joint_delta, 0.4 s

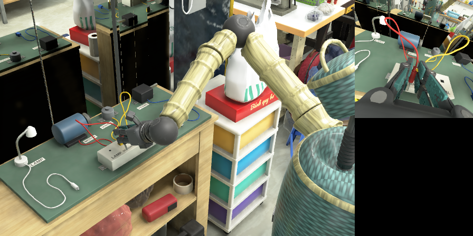R joints 122 27 67 122 55 92 115, 744 -46 138, 81 -29 -51, -34 -94 -1, 14. Torso joints 449. Base. Camera 95 990 1059, 32 -75 -58, -92 -40 1

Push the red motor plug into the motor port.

R516520403582299579574486 B500500500
